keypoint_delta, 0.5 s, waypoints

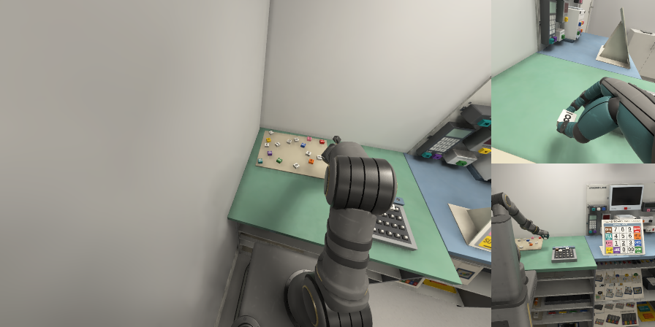R 441 552 451, 21 81 54, 93 0 -36, 8, tips 13 25 104, 14 53 105, 5 38 53. Base. Camera 637, 0 77 64, 100 0 0

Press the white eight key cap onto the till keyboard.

R518500443602502418562501400t503531485i505469483m500500500 B500500500
